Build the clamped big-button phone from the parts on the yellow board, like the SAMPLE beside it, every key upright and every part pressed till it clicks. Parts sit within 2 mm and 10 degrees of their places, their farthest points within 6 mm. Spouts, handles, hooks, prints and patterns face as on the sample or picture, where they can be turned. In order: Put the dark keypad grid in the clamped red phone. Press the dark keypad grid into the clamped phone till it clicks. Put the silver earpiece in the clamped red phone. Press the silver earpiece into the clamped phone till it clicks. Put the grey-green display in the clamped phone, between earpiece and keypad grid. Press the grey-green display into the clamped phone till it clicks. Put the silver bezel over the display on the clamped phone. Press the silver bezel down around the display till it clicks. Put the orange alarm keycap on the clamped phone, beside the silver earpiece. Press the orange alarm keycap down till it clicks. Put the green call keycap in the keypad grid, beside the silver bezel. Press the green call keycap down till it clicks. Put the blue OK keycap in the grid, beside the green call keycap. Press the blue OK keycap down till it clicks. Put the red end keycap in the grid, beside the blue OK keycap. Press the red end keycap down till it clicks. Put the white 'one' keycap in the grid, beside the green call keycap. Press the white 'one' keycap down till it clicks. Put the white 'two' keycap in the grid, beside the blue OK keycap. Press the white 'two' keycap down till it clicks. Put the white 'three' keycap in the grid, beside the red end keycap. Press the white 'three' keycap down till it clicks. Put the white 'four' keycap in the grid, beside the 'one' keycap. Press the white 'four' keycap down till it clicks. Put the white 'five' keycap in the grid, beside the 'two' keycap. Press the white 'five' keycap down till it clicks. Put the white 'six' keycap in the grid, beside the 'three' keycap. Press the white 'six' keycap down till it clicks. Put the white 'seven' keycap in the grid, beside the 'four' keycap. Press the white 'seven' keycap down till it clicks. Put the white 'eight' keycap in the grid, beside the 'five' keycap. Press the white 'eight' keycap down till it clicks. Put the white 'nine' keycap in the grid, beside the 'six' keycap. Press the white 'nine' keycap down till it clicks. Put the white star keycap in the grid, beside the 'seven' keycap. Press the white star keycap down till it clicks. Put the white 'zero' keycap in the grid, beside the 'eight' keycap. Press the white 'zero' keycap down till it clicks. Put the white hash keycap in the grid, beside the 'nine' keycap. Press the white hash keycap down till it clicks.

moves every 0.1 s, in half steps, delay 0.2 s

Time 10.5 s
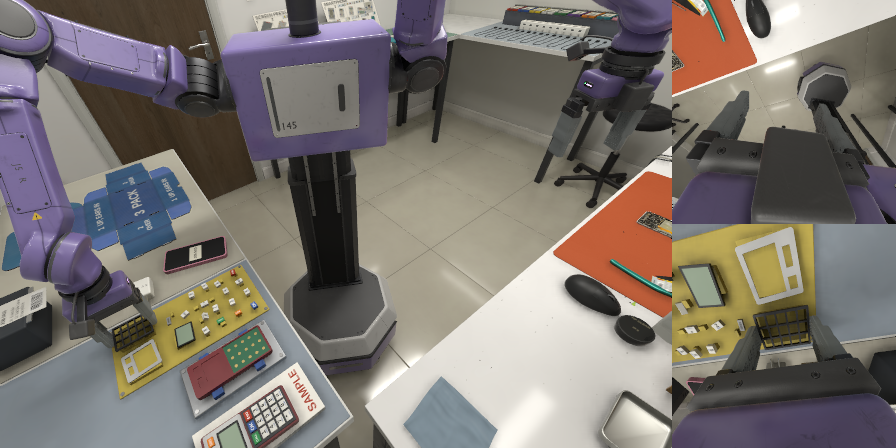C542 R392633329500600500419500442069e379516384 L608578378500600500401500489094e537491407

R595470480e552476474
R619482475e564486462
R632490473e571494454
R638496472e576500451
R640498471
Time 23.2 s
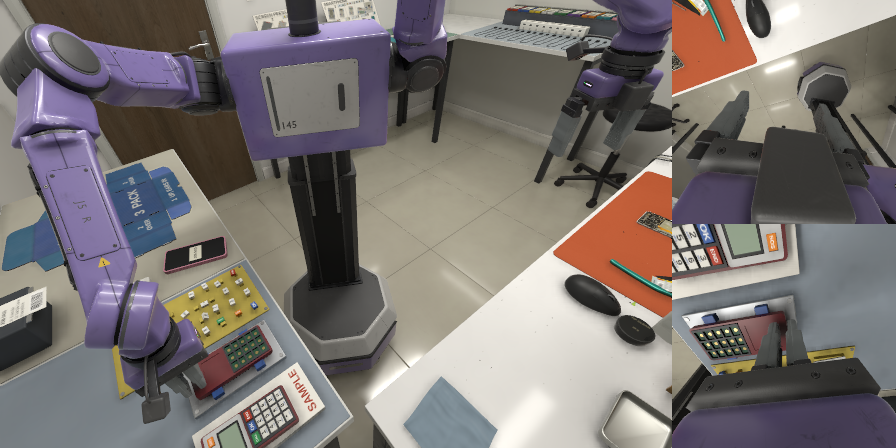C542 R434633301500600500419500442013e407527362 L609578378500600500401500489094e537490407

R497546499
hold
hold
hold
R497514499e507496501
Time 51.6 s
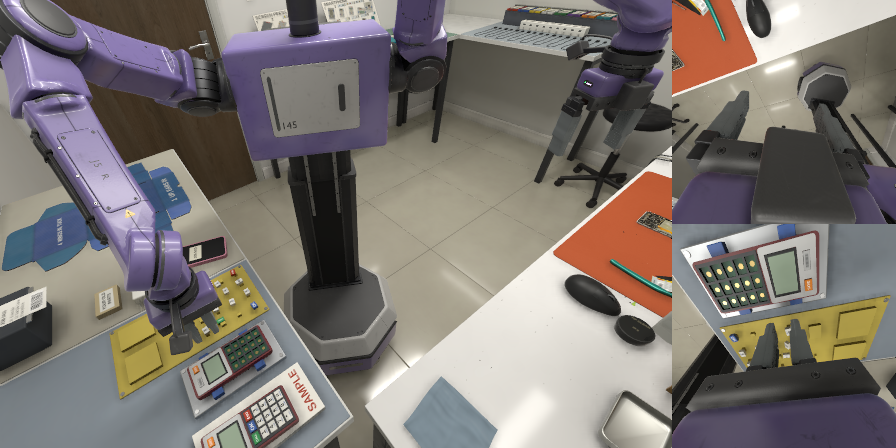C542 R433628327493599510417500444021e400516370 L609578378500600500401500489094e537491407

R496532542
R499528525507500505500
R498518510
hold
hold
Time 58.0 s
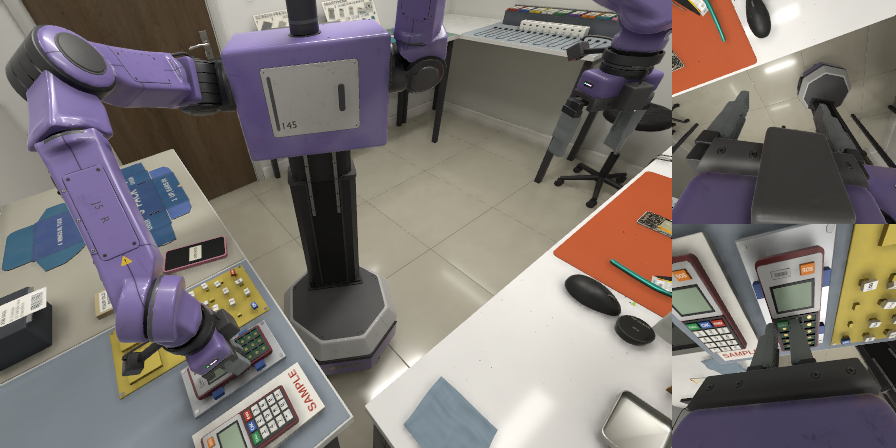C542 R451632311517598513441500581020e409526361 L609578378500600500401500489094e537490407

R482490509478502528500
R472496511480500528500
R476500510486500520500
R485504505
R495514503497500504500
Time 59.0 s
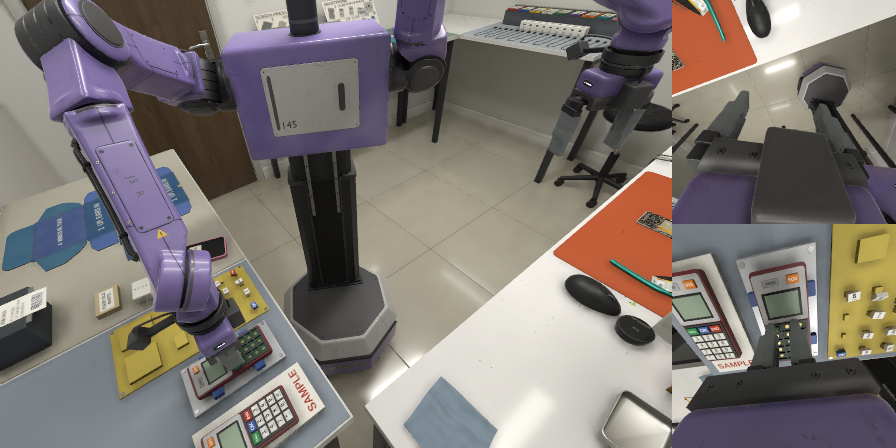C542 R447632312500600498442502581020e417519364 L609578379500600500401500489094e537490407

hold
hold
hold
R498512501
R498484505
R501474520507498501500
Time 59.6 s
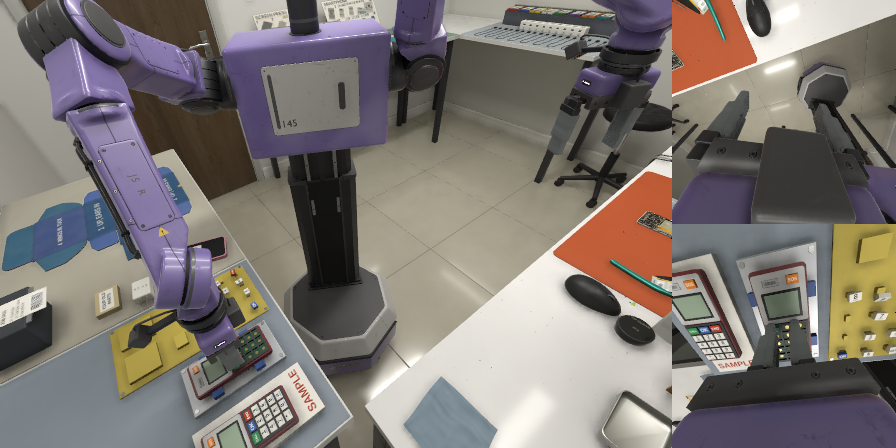C542 R447632312501600497442503581020e417519364 L609578379500600499401500489094e537490407

R503470543504496500500e499460525
R508474579500492500500
R511486608500490500500
R513496621501488502500
R513504616503488501500
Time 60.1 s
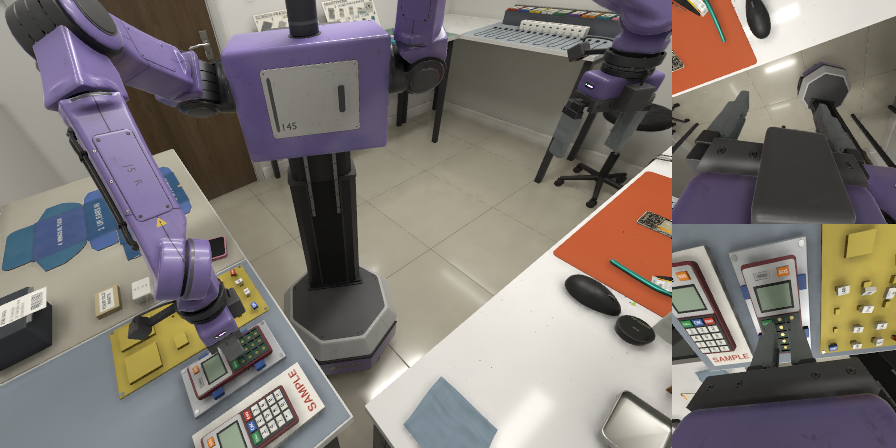C542 R448629320500600499440501580020e416511369 L609578378500600500401500489094e537491407

R509516596
R507526572502494499500
R503530547
R502528526
R501518511500498500500
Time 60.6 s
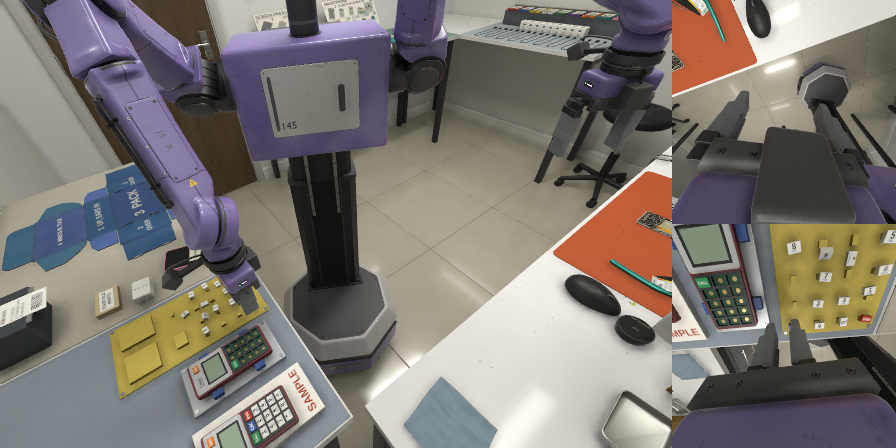C542 R450631339500600500435500576020e419506373 L609578378500600500401500489094e537491407

hold
hold
hold
R501510502
R500518500
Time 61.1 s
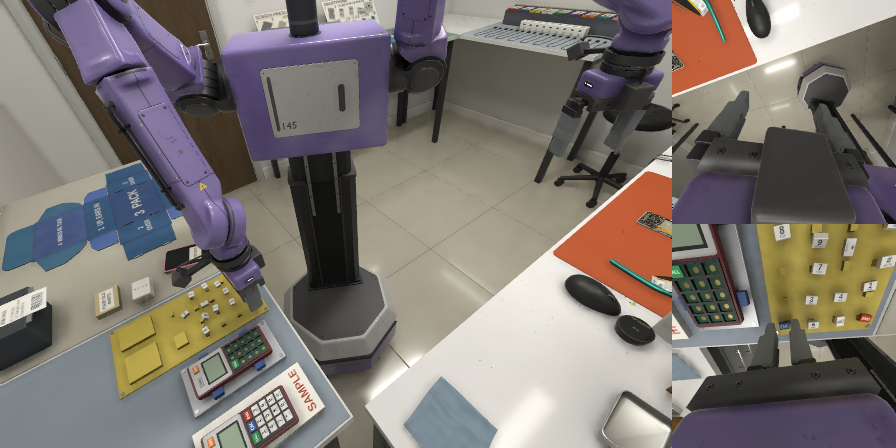C542 R450634342500600500434500575020e420506373 L609578378500600500401500489094e537491407

R500520500
R499514498
hold
R500502500
hold
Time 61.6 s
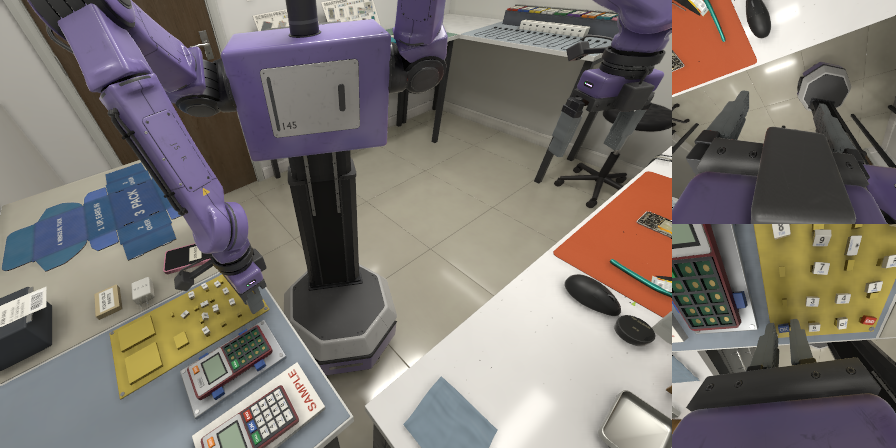C542 R450636342500600500434500575020e421508371 L609578378500600500401500489094e537491407

R501502502500500500490
hold
hold
hold
hold
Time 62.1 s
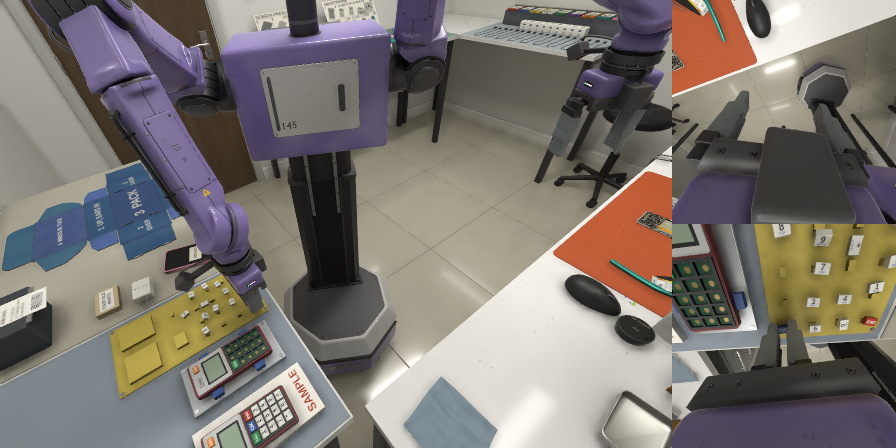C542 R450637342500600500434500575014e422508371 L609578378500600500401500489094e537491407

R500500500500500500496
R500500500500500500505
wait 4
R500486500
R498472496
R497458481500502500500e481480516
R494456461500504500500e477488511
R491462427500508500500e476506496
R488470399500510500500e478524482
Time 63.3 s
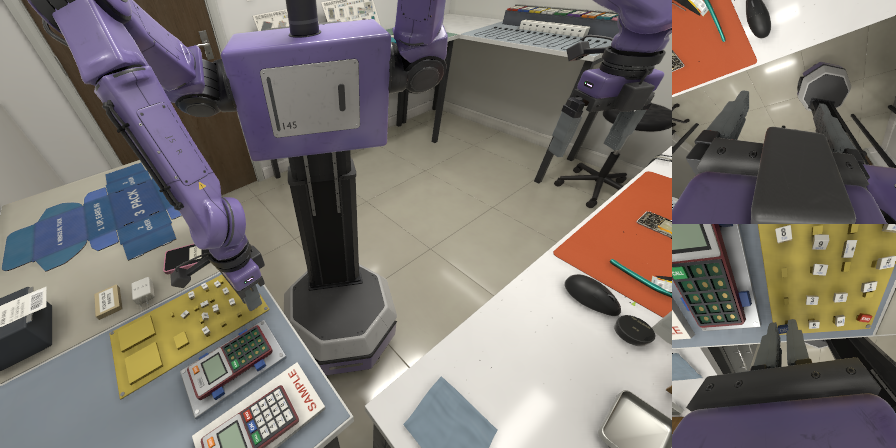C542 R450631340500600500434500576014e419506373 L609578378500600500401500489094e537490407

R487482384500512500500
R485492385500512500500
R489504405500510500500
R490512429
R495518458498504501500
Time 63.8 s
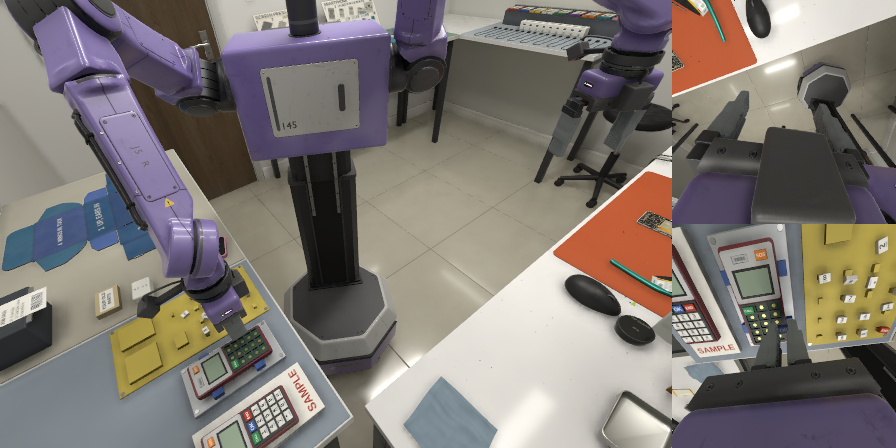C542 R447628319500600501440500580014e416513368 L609578378500600500401500489094e537490407

R497518477
R499514489
hold
hold
hold
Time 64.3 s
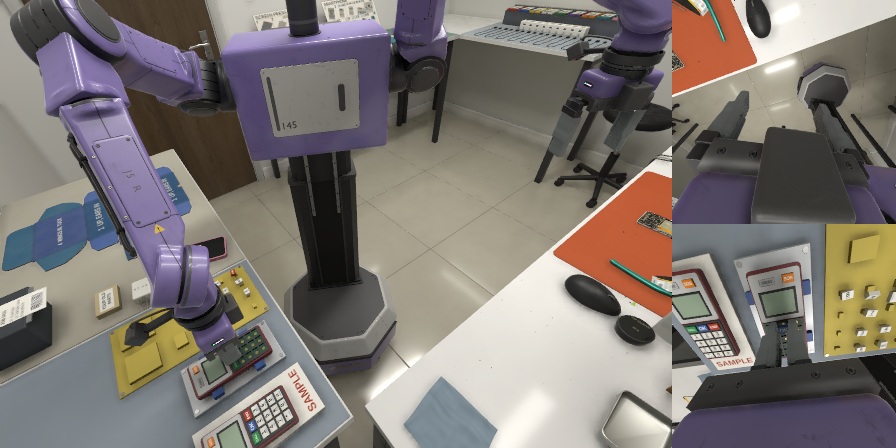C542 R447631313500600500442500581014e416517365 L609578378500600500401500489094e537490407

hold
R501502502
R501506502
R500510500
R500512500
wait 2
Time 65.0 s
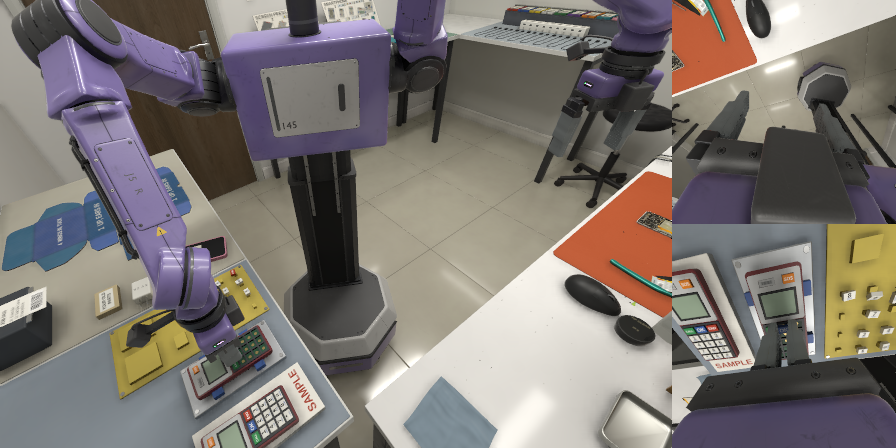C542 R447632313500600500442500581014e416518365 L609578378500600500401500489094e537490407

hold
hold
R500504500502500499510
R500504500502500499506
hold
hold
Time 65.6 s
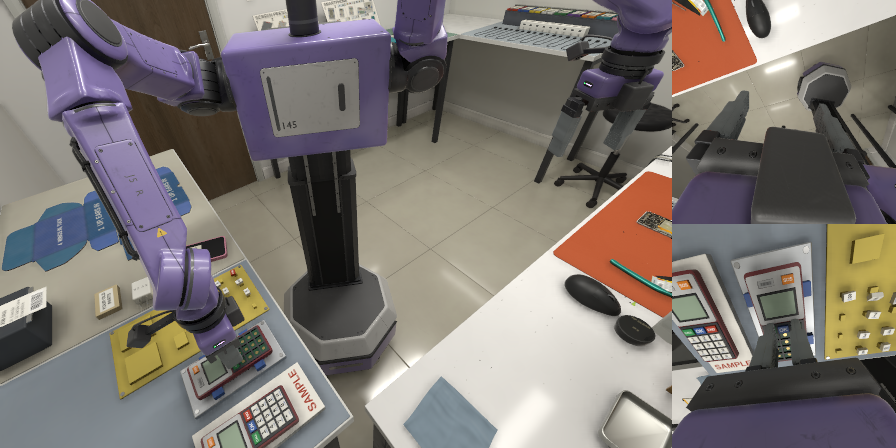C542 R447632313500600500442500581020e416518364 L609578378500600500401500489094e537490407

R500502500
R500494500
R497490504
R491488513
R484494521
R486508520
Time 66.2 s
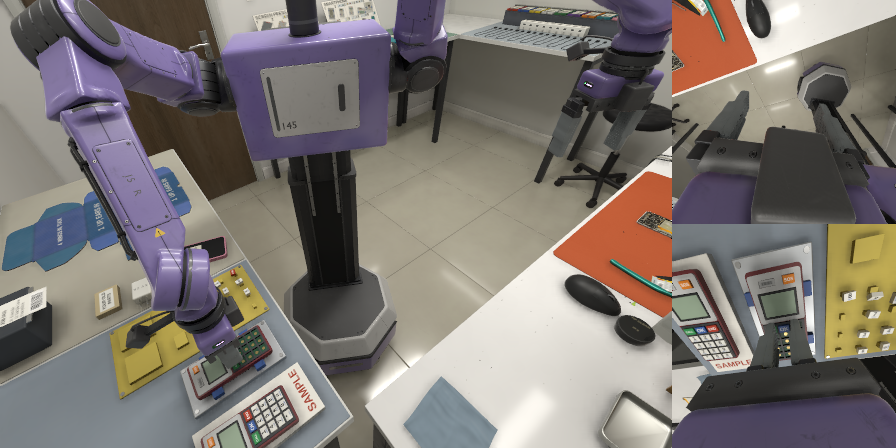C542 R446631314500600500442500581020e416517365 L609578378500600500401500489094e537490407

R490524512
R497538504
R500542500
R498544501
R498542501503500501500
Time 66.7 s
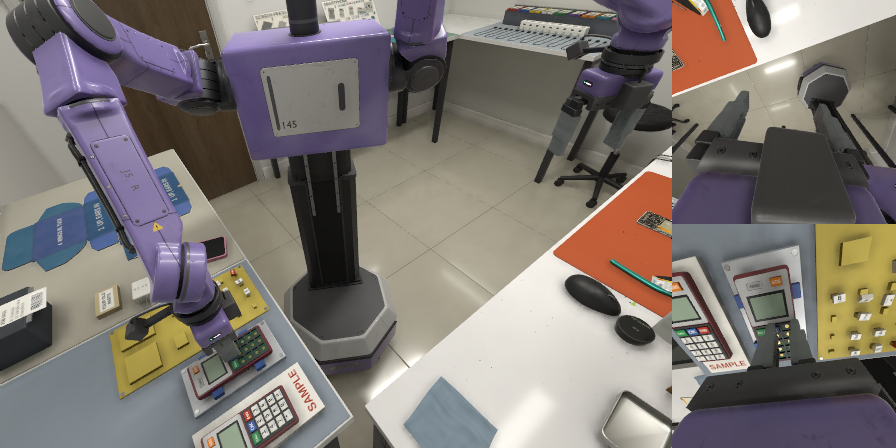C542 R445632316500600499442501581020e414517365 L609578379500600500401500489094e537490407

hold
hold
hold
R498510501e508502498
R497484504507498501497e503484510
R495474518507486501500
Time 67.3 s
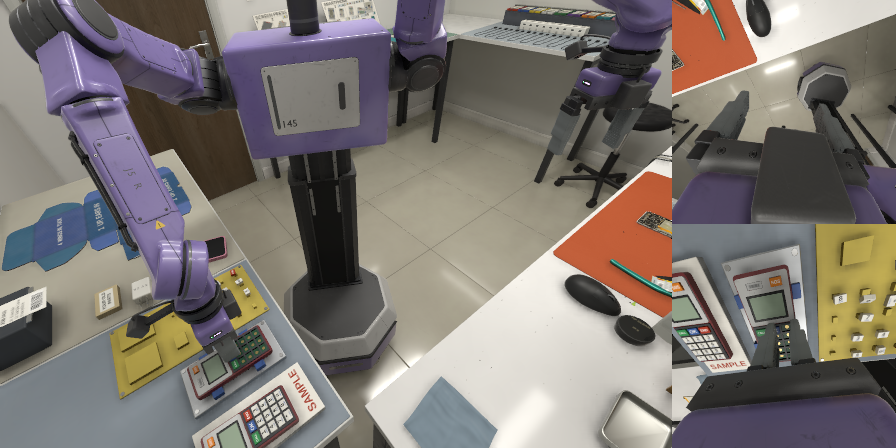C542 R445632316501600497442503581020e415517365 L609578379500600499401500489094e537490407

R491472540504470503500
R484476572501446502500
R477486598500426500500
R472496616500408500500
R469500627502396499500
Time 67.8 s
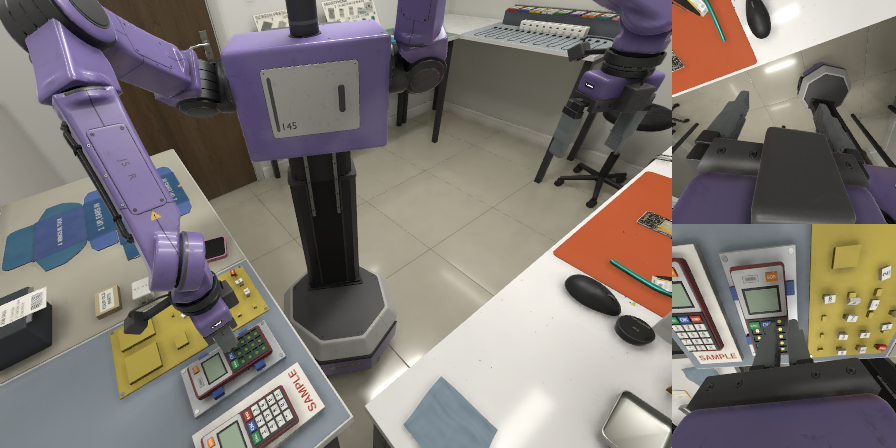C542 R443629323500600500428500569017e411511370 L609578378500600500401500489094e537490407

R468502634501390502500e459460552
R469500636501390502500e466460553
R471500630501396502500e475464548
R475502617502408499500e482470540
R480514590502428499500e497482521
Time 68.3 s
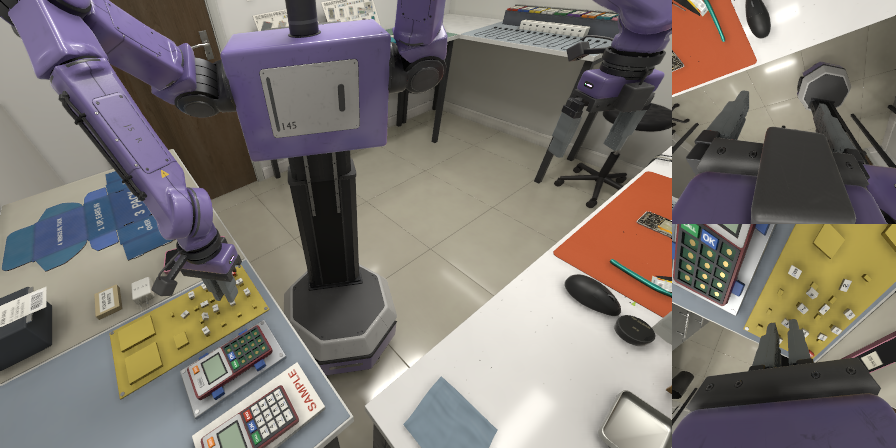C542 R437629348500600499400500505017e402502380 L608578378500600500401500489094e537491407

R484526566502448499500
R490532538503468501500
R495528522
R498518510500492500500
R500510504500498500500
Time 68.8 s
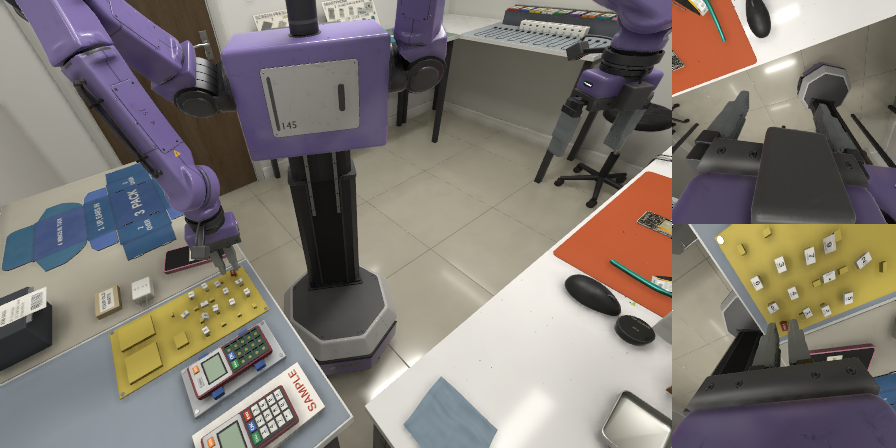C542 R433632364500600500407500462017e404501382 L609578378500600500401500489094e537491407

hold
R500500500
hold
hold
hold
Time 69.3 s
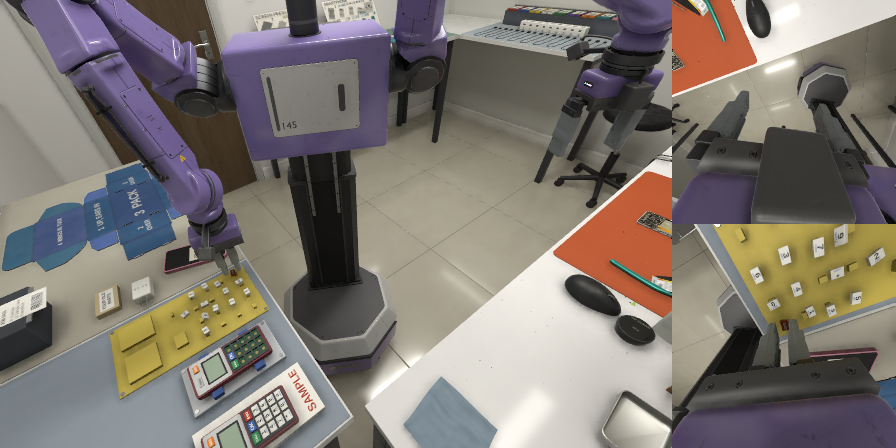C542 R433634364500600500408500461017e405501381 L609578378500600500401500489094e537490407

R500510500
R500516500
R498520501
R499514498
R500508500
hold
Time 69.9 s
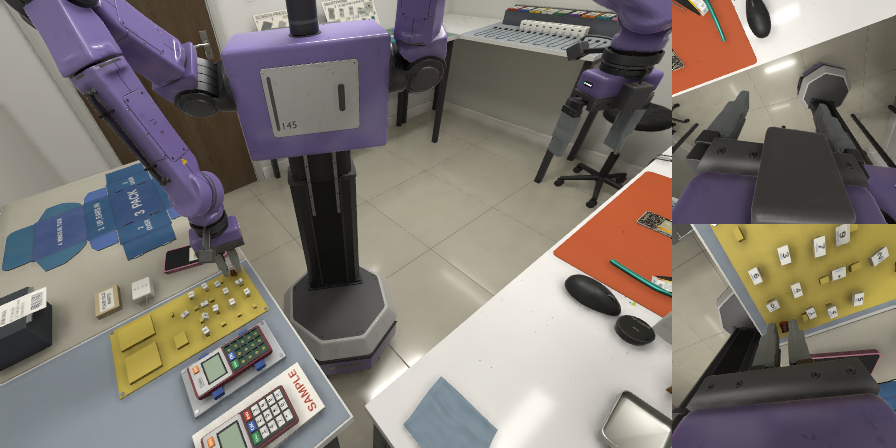C542 R433636364500600500408500461017e408502379 L609578378500600500401500489094e537491407

hold
R500500500500500500491
hold
hold
hold
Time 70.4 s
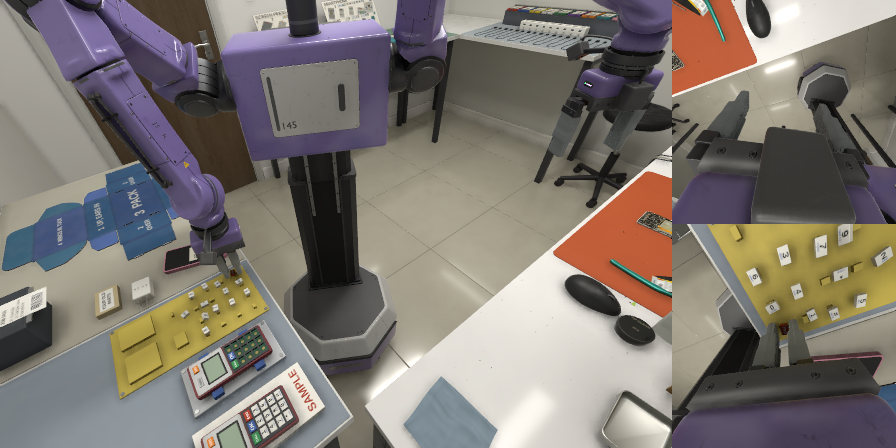C542 R433637364500600500408500461009e408503378 L609578378500600500401500489094e537491407

hold
R500500500500500500497
R500500500500500500504
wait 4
R500486500
R499472498
R503458483500498500500
R507456465500496500500
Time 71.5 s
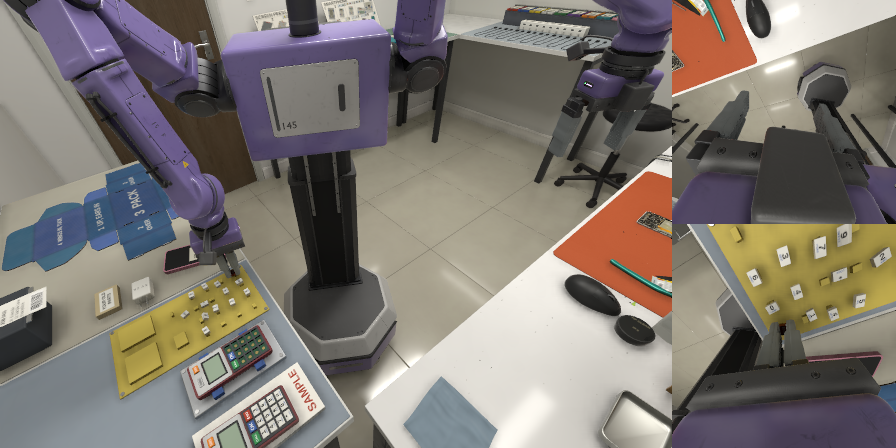C542 R433635364500600500408500461010e406502380 L609578378500600500401500489094e537491407

R515462435500492500500
R522470409500488500500
R528482384500486500500e487534469
R530490371500484500500e502544454
R532498366500482500500e514550446
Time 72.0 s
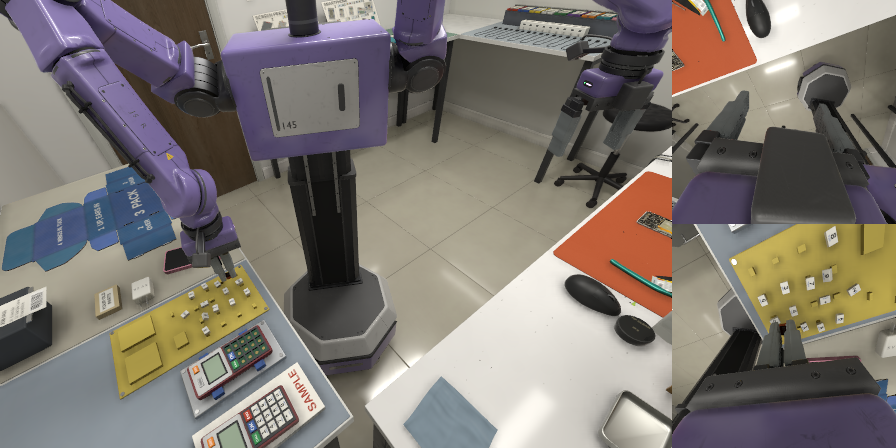C542 R436628351500600500411500455010e398504381 L609578378500600500401500489094e537491407

R530500367500482500500e517554445
R529500374497484499500e522552449
R525500387497486499500e523548455
R521506412497488499500e522542463
R516512437e519536471
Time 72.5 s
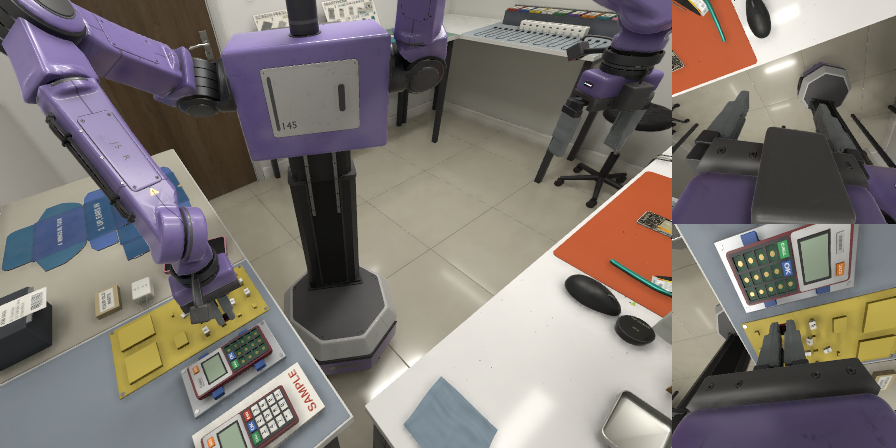C542 R442628325500600501416500445010e401514370 L609578378500600500401500489094e537490407

R508518462498494501500e516526479
R505518479e511518486
R500514491e505512491
R500508496e503506496
Re500502500
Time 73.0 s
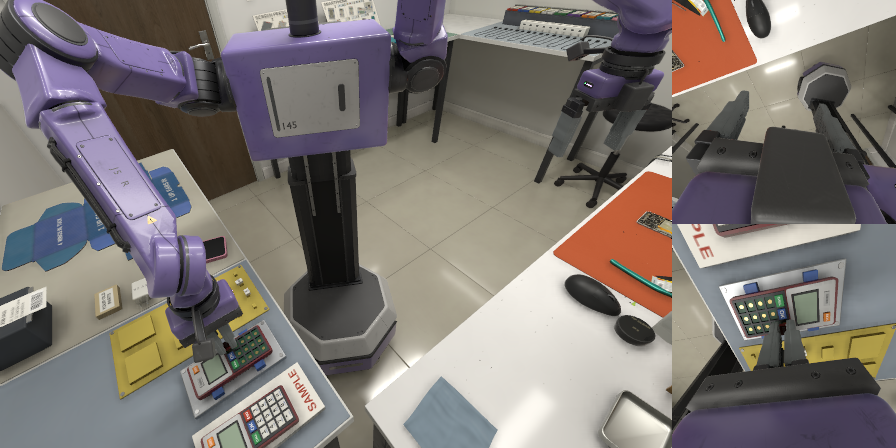C542 R444630317500600500419500442010e404520366 L609578378500600500401500489094e537490407

hold
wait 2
R499502503
R499506503
R498510501
R500512500
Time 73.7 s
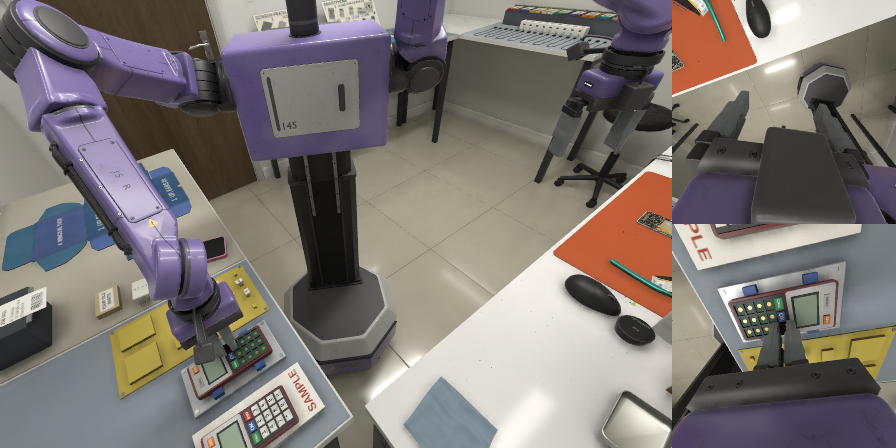C542 R444631317500600500419500442010e405520366 L609578378500600500401500489094e537491407

hold
hold
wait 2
R500502500502500499500
R500500500502500499510
R500500500502500499507
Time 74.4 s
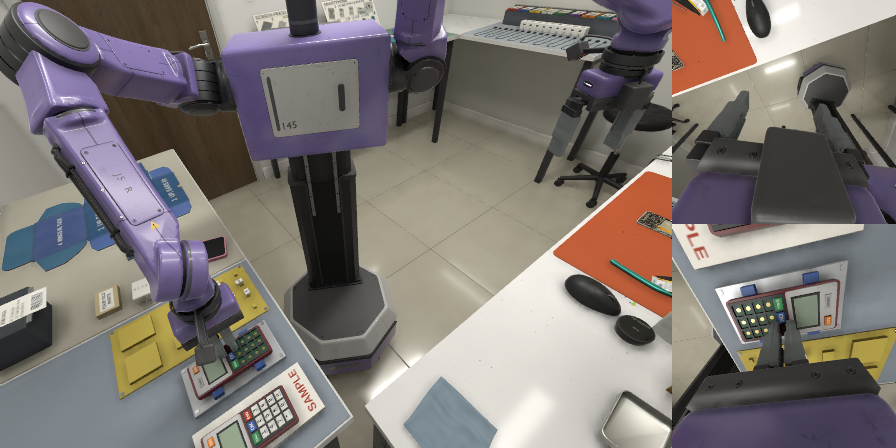C542 R444632317500600500419499442010e405521365 L609578378500600500401500489094e537491407

hold
hold
R500498500
R500494500
R503490501
R510488506
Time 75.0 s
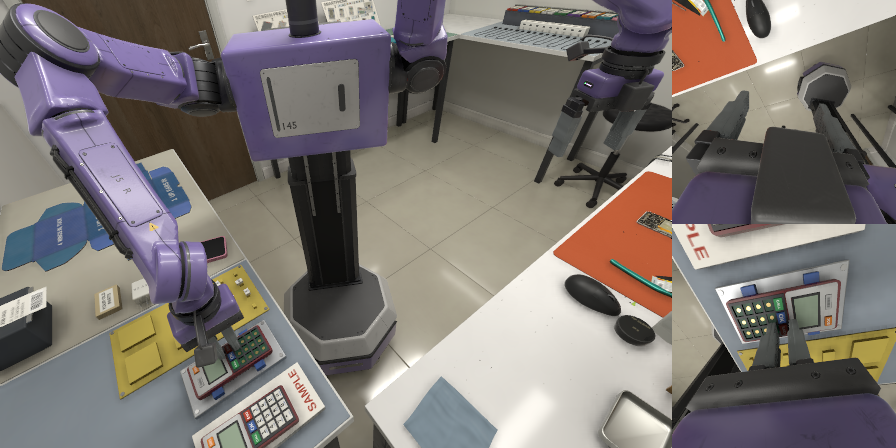C542 R444632317500600500419500442017e404521365 L609578378500600500401500489094e537491407

R517494512
R517506512
R511520508
R504534504
R501542502
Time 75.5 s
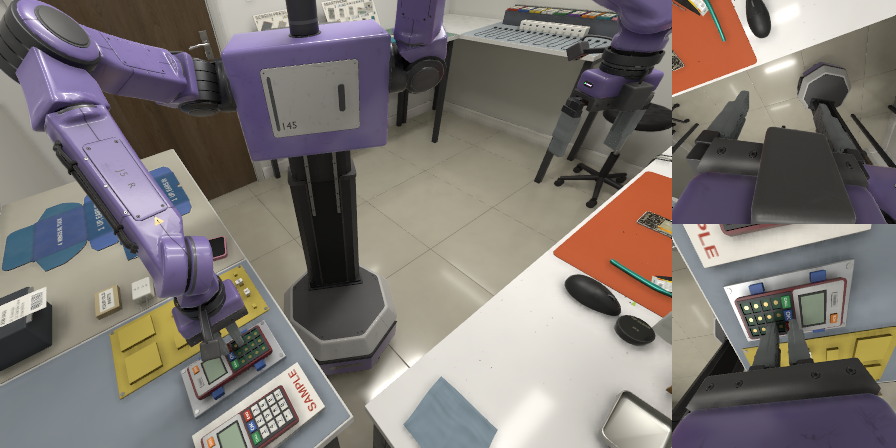C542 R446632318500600500419500442017e405521365 L609578378500600500401500489094e537491407

R501544502
R500542500502500499500
hold
hold
hold
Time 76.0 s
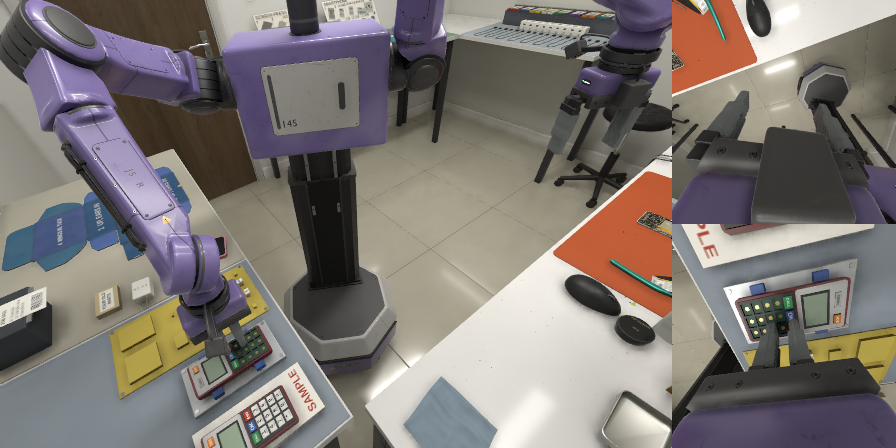C542 R446632318499600498418498442017e406521365 L609578379500600499401500489094e537490407

hold
R500510500e497502499
R499484503504496496503e489486510
R495472509502488495500
R488468521496474491500
R481474543492454488500
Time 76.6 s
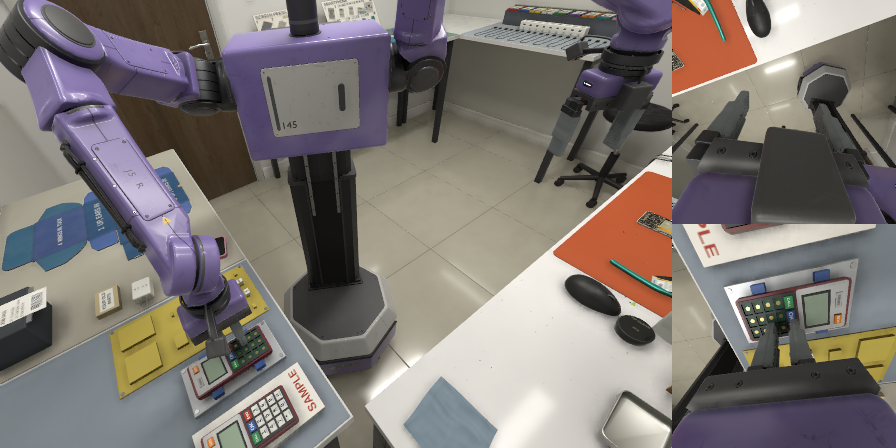C542 R446631318500600499420499441020e406519366 L609579377500600500401500489094e537491407

R474486560489436487500
R469496569491420487500
R465500573491412487500
R464502576495408485500e407508555
R464500580495406485500
